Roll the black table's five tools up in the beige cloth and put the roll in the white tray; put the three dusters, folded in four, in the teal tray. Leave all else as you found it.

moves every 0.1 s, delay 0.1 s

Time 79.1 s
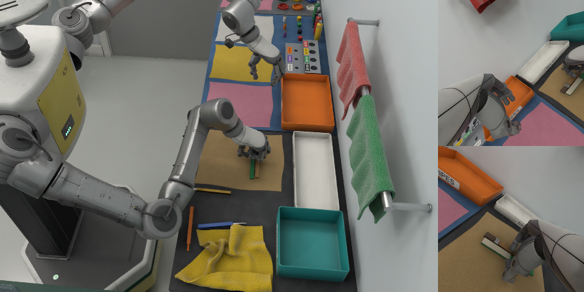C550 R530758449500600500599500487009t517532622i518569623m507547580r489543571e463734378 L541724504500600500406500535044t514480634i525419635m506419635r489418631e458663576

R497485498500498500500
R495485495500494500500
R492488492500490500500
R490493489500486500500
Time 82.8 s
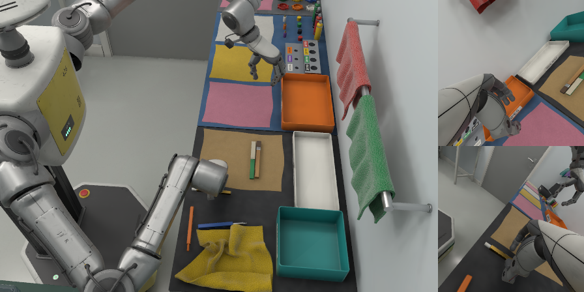C550 R498757418500600500513500599009t517532622i518569623m507547580r489543571e444718324 L541724504500600500406500535044t514480634i525419635m506419635r489418631e458663576

R499510499
R499508500
R499505500
R499504500
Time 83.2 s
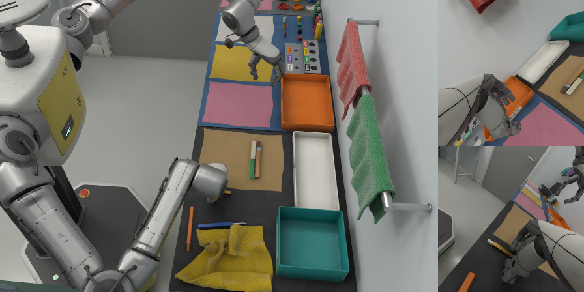C550 R498761418500600500513500599009t517532622i518569623m507547580r489543571e443720324 L541724504500600500406500535044t514480634i525419635m506419635r489418631e458663576

hold
R499501500
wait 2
R499500499t500502500
Rt501505500i500496501
hold
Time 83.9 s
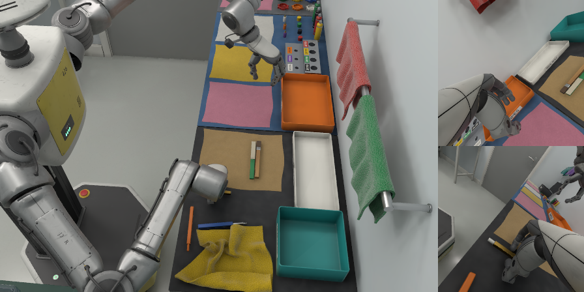C550 R498762418500600500513500599008t517533622i518568623m507547580r489543571e443721324 L541724504500600500406500535044t514480634i525419635m506419635r489418631e458663576

Rt501505500
Rt501505500i501495500
Rt501505500i501495500
Rt501505500i499500500
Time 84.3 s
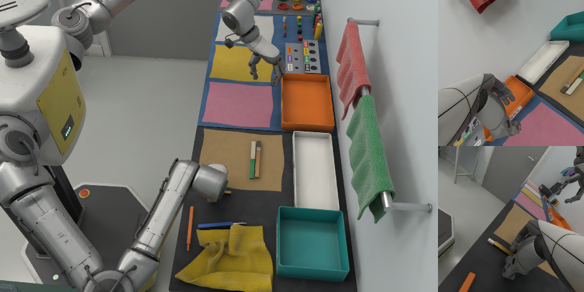C550 R498762418500600500513500599001t518539622i519565624m507547580r489543571e443721324 L541724504500600500406500535044t514480634i525419635m506419635r489418631e458663576

Rt500501499i500499499
Rt500504498i500496498m500500498r500500498
Rt500504498i501494498m500500496r500500497
Rt500504499r500500497
Rt500504499i501496499m500500496r500500497
